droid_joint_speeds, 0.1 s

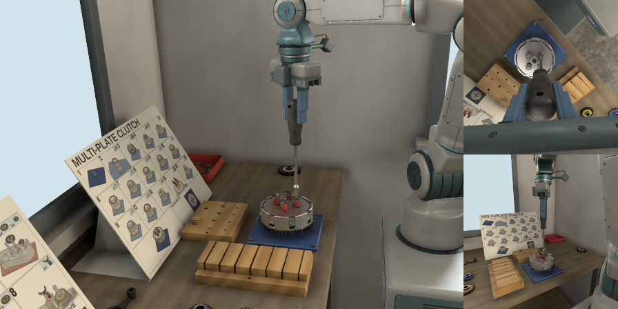R joints 70 -28 56 108 23 88 112, 374 68 1111, 0 1 -100, -77 64 0, 31. Torso joints 413. Base. Camera 230 1056 1402, 27 -90 -35, -96 -26 -6

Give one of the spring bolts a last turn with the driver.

[0.00, 0.01, -0.03, -0.07, -0.02, 0.06, 0.00, 0.81, 0.000, 0.000, 0.000, 0.00]
